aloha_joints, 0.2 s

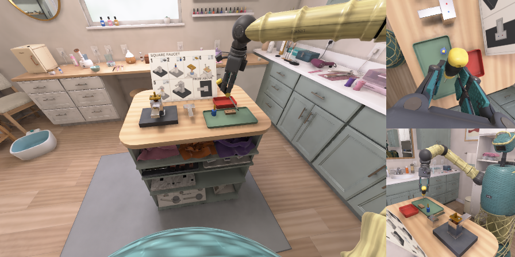R joints 137 39 52 98 121 73 -19, 769 -222 175, 16 9 -98, 89 -44 10, 32. Torso joints 503. Base. Camera 132 -36 463, 76 -2 -65, -4 -100 -2
[2.399, 0.684, 0.909, 1.715, 2.104, 1.275, -0.328, 0.29, 0.503, 0.000, 0.000, 0.000]

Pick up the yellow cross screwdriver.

[2.393, 0.743, 0.928, 1.720, 2.125, 1.185, -0.275, 0.00, 0.503, 0.000, 0.000, 0.000]
